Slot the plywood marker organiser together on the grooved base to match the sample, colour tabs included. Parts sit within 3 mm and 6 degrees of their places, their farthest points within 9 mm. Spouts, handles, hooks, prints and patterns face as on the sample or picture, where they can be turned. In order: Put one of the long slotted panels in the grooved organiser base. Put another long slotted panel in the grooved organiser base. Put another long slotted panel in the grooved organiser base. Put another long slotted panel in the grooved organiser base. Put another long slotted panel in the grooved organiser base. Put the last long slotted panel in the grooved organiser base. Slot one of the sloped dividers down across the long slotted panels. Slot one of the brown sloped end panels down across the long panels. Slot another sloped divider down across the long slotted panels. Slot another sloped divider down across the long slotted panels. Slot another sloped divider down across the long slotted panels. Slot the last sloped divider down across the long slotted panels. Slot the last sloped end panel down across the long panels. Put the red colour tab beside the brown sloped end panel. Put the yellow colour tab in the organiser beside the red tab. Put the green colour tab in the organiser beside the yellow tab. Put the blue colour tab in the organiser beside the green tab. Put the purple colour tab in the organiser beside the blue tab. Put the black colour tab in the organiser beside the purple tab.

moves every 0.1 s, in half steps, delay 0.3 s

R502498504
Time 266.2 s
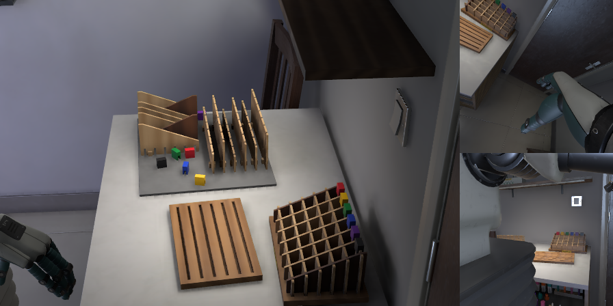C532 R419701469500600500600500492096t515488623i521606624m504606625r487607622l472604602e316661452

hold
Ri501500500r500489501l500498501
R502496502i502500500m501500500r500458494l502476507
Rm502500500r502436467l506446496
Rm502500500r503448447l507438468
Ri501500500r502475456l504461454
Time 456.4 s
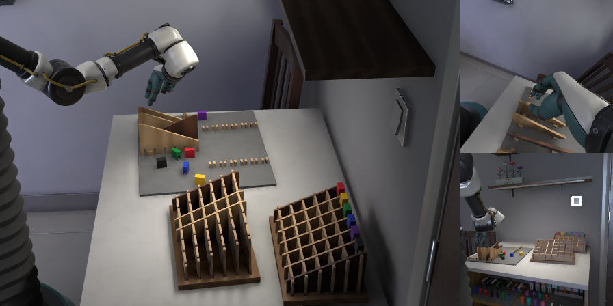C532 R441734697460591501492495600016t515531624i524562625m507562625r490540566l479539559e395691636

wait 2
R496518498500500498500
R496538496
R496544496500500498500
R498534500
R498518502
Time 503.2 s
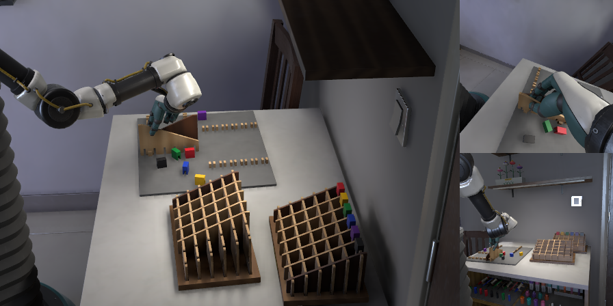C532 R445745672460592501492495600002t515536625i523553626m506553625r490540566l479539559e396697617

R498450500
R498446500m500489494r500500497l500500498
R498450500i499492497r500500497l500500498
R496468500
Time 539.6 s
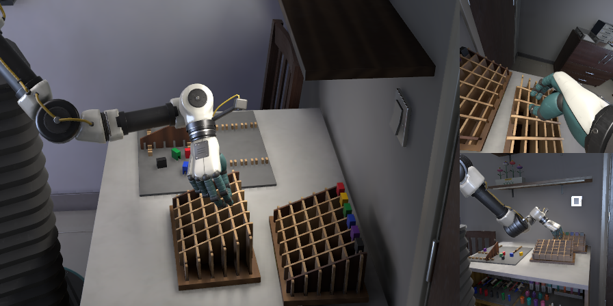C532 R497729570537592490483496402017t515531624i524562625m506562625r490540566l478539560e403694596

B500501500
B499508503
B498521510
B497535516
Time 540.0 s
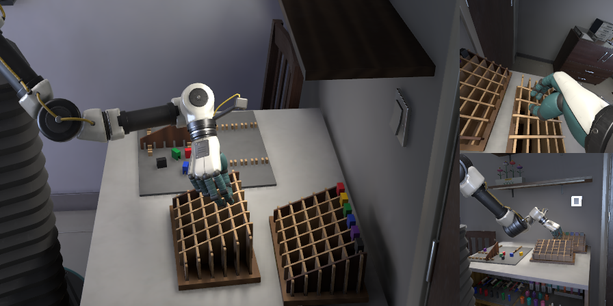C532 R497729569537592490483496402017t515531624i524562625m506562625r490540566l478539560e403694596

R491488512498500498500 B496547521
B495555525
B494557526
B495554525
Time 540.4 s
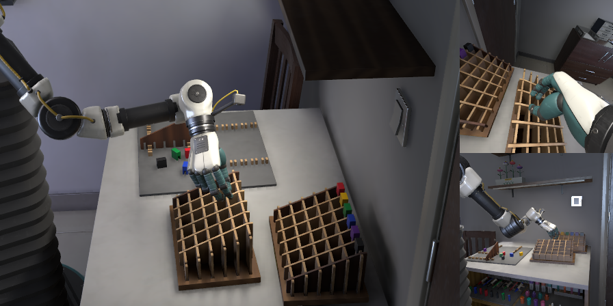C532 R495730583537592491486496401017t515531624i524562625m506562625r490540566l478539560e398695610

B495548522
B496536517
B498522510
B500510505
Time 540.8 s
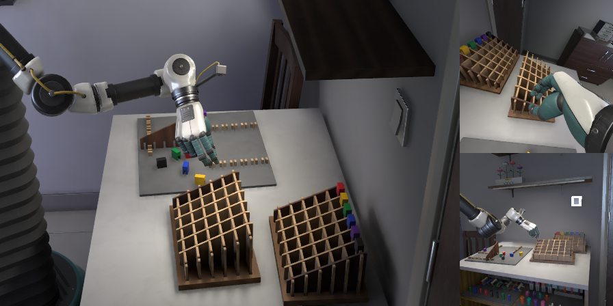C532 R485728617539592493493496400017t515531624i524562625m506562625r490540566l478539560e388694634

R504502496 B500510505
B501523511
B502539518
B502552523
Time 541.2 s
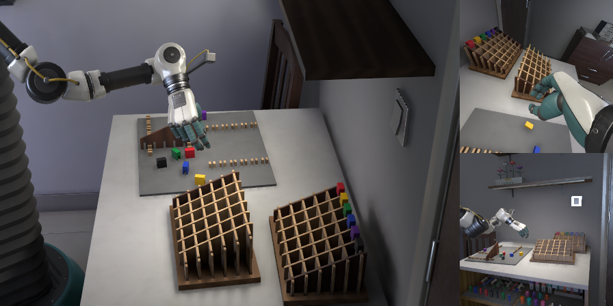C532 R482729628539592494496496400017t515531624i524562625m506562625r490540566l478539560e385694641

B502559526
B502559527
B502553524
B501543520
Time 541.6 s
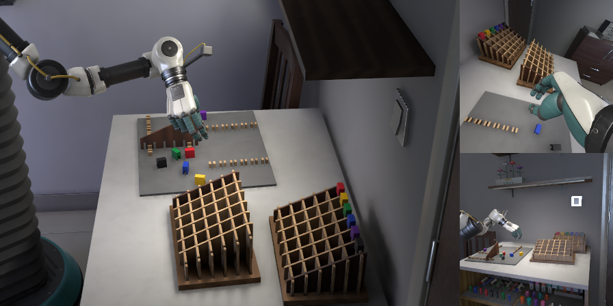C532 R476729652539592497502496400017t515531624i524562625m506562625r490540566l478539560e377695663

B501529514
B500514507
hold
hold
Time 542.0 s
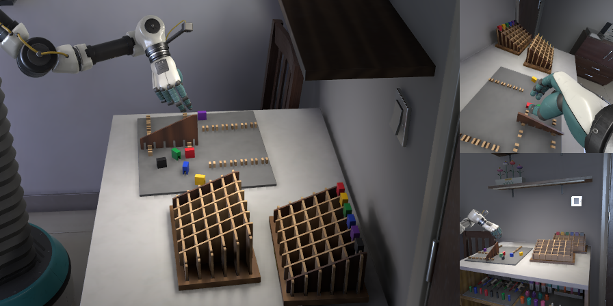C532 R466729682539592499508495400017t515531624i524562625m506562625r490540566l478539560e368694683

hold
hold
hold
hold
